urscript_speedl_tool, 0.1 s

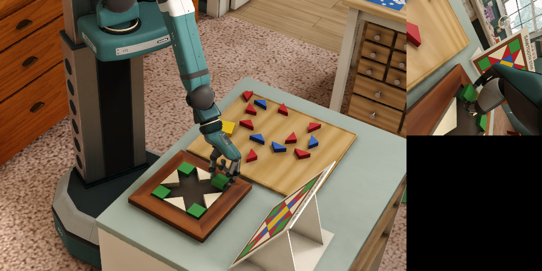R 98 1295 1339, -18 94 -30, 83 -2 -56, 22, tips 15 22 124, 15 72 125, 7 45 65. Base. Camera 1352, 2 65 76, 100 -4 0

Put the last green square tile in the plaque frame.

speedl(in_tool([0.005, 0.000, 0.020, 0.00, 0.00, 0.00]), a=5)
rq_move(238)
set_thumb([0.000, 0.000, 0.000])
set_index([0.000, 0.000, 0.000])
set_middle([0.000, 0.000, 0.000])
set_base([0.000, 0.000, 0.00])
